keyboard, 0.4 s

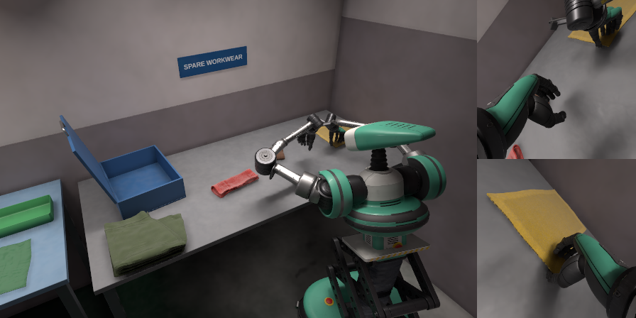R 543 979 1648, 2 100 3, 71 -4 70, 43, tips 15 18 124, 21 76 125, 4 76 125, -12 77 121, -28 78 109. L 337 871 1437, 0 100 0, 11 0 -99, 36, tips 15 -21 124, 21 -72 126, 4 -72 125, -12 -73 122, -28 -75 109. Base. Camera 1003, -2 55 84, 100 4 0

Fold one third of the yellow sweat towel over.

R> f1 e1
